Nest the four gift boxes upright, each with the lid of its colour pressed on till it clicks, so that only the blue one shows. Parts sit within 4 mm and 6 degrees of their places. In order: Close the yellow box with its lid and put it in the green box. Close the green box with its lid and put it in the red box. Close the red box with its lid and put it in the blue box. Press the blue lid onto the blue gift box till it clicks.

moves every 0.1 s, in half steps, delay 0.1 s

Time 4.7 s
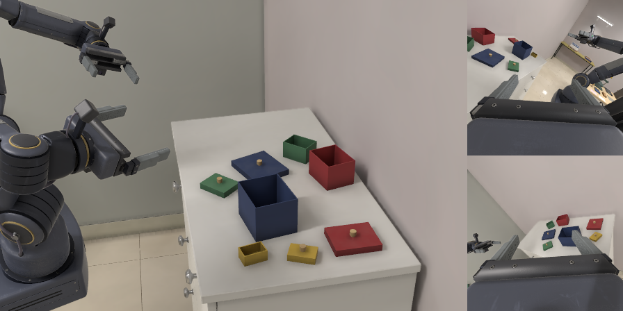C529 R458612472562518576566540437110e360586473 L419634598548523415425460447110e335585608

hold
B505502495
B517505484
R502500504 B532509470
L507502505 B542511461
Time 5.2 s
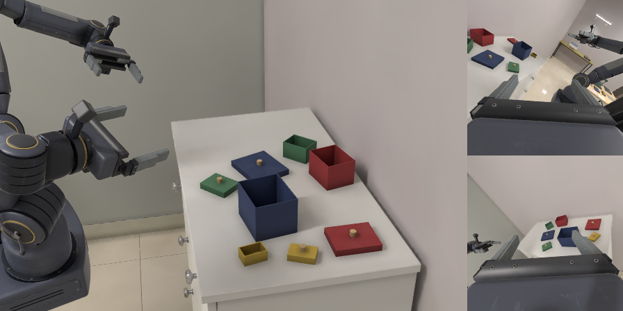C529 R459612472566518573563540434110e362586478 L427634599544523413422461450110e344585614

B543512461
B534509469
B518505482
hold
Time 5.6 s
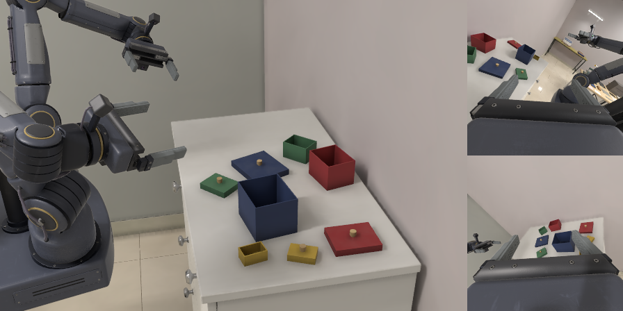C529 R467612475572519567557540428110e368586488 L447635604535523409418460458110e363585625

hold
hold
hold
hold
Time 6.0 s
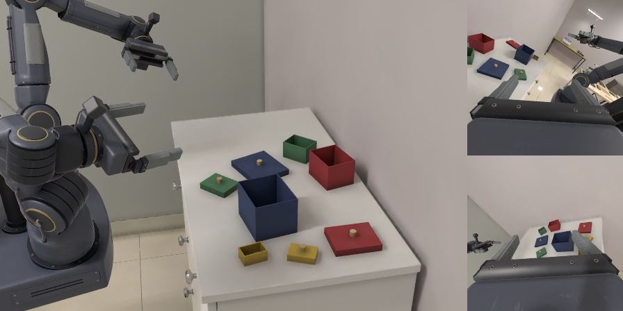C529 R465612473572518567557540428110e368586487 L445634603535523409418460458110e363585624

hold
hold
hold
R502500499
R513500500496502497500
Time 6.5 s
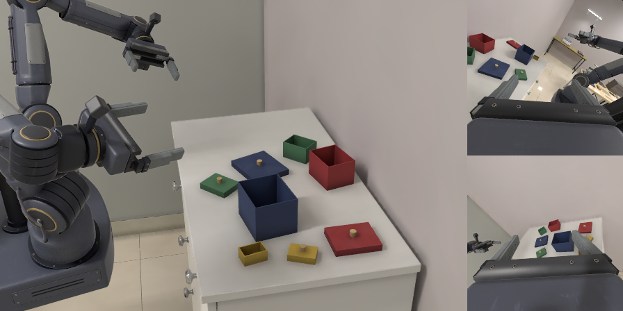C529 R465612473572518567557540428110e368586487 L445634603535523409418460458110e363585625

R525502501491504496500
R536504500487504496500e518492500
R548506498483506493500e525490501
R560508498479508490500e529490499
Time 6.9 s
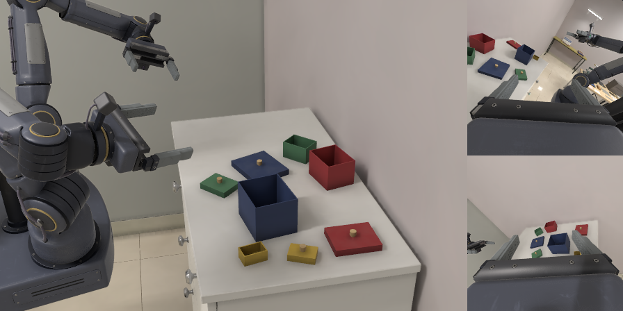C529 R472613473574521563556533424110e372584487 L445634603535523409418460458110e363585625

R567510499476510488500e533488499
R579512500471510488500e538488496
R587516503469510487500e544488493
R593520502468512485500e547490491
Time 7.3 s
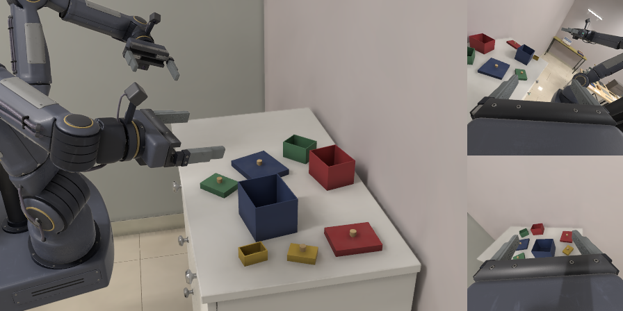C529 R488616473580526554553512416110e381582486 L445634603535523409418460458110e363585625

R594524503466512486500e551492490
R595530505462512488500e553494486
R595534505461512489500e556494482
R596538507461514489500e561498478
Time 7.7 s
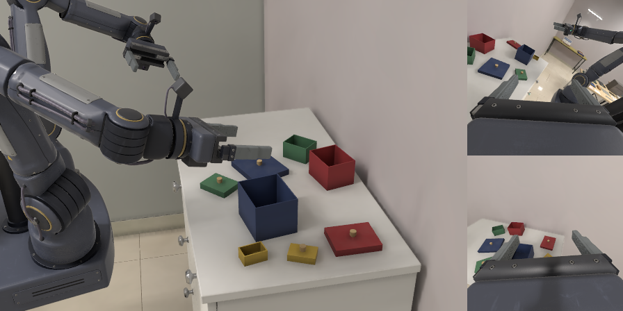C529 R509622474587531539545484412110e392580482 L445634603535523409418460458110e363585625

R592544509460514492500e561502475
R582548512461512495500e562506472
R573550510462512497500e561508471
R564556510461514502500
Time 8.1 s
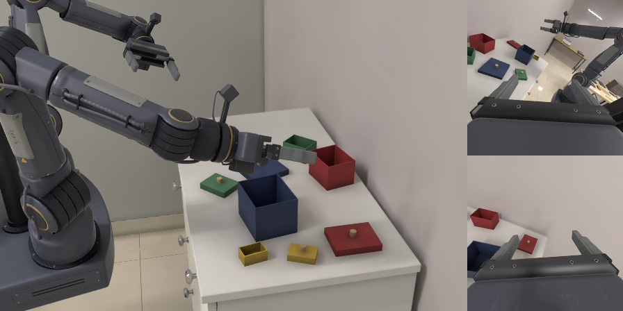C529 R527630476591535523537460416110e403581478 L445634603535523409418460458110e363585625

R550558510463514506500
R538556512466512508500
R525556510470510516500e554526456
R517556507476510519500e551534447
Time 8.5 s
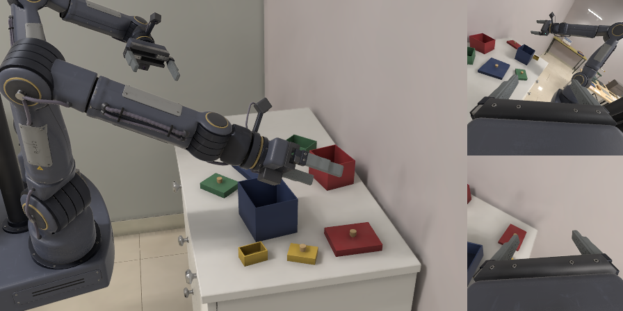C529 R540645479590544502532438429110e418585468 L445634603535523409418460458110e363584625

R505560502488512524500e548542441
R499554507504512525500e545546443
R492550506516514526500e539550440
R487546505523512527500e533554438
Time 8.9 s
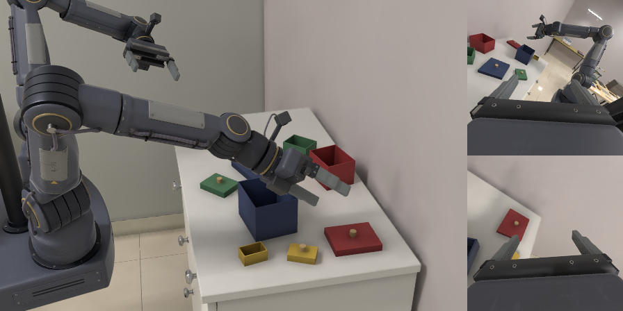C529 R542656479581558492537439430110e426593458 L445634603535523409418460458110e363585625

R479538504525510527500e525554440
R473530505526508529500e520556443
R471520506524504526500e512554449
R469512505525502523500e505552453
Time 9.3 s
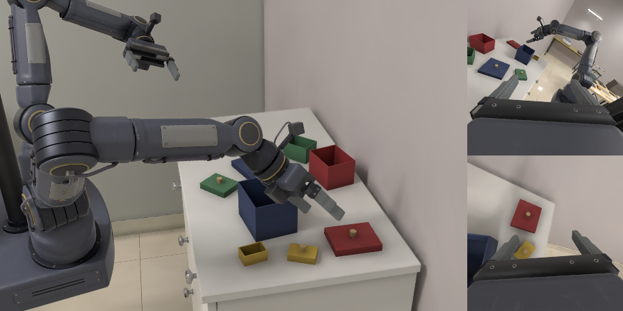C529 R537665481565576500542465417110e432607442 L445634603535523409418460458110e363585625

R468506503524500521500e502550456
R470500502523498518500e499546462
R471496501519498515500e498540470
R473492500518498513500e495536473
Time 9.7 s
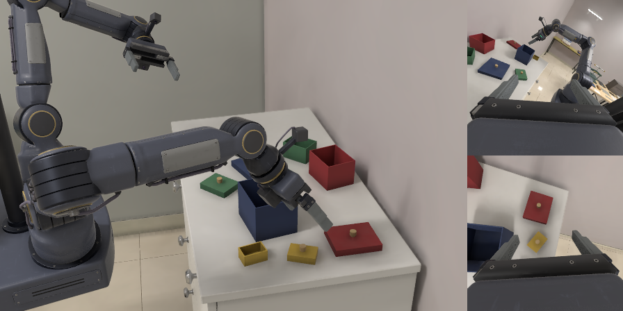C529 R531667481554583513546484412110e431615435 L445634603535523409418460458110e363585625

R476492501514496509500e496528479
R481492498510498506500e496522484
R487494500507498505500
R491496500
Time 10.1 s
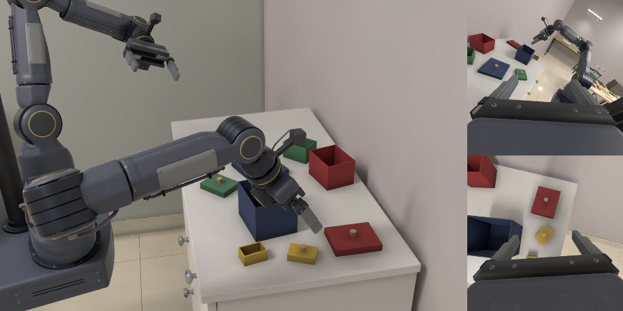C529 R526665481547585524548498412110e430622430 L445634603535523409418460458110e363584625

R496496500503500501500
hold
hold
hold
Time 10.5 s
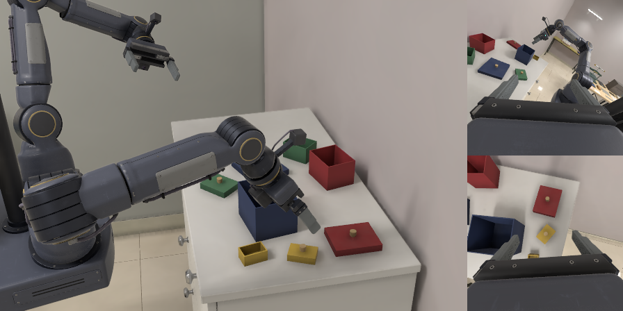C529 R526665481546585526548500413110e430622430 L445634603535523409418460458110e363585625

hold
hold
R496496502
hold
R496498500
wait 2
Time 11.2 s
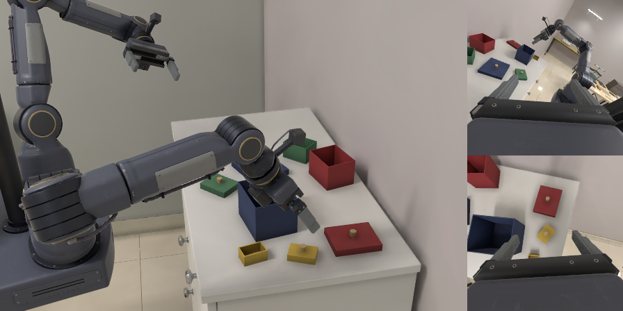C529 R526665481546585526548500413110e429622430 L445634603535523409418460458110e363585625

R498522501500500500460
R498546501500500500460
R498556501500500500460
R496552500
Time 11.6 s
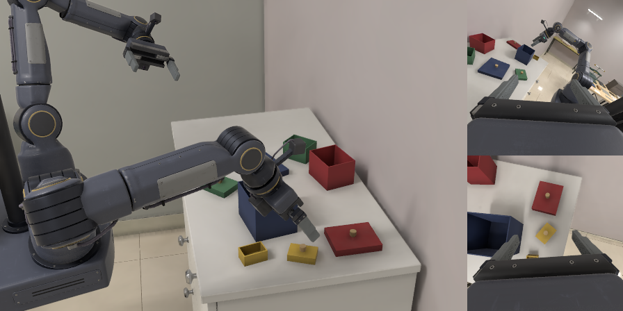C529 R526673481546585526548500413110e430625428 L445634603535523409418460458110e363585625

R496530500
R497508499499500498460
R498498501499500498460
R498496501500500500469
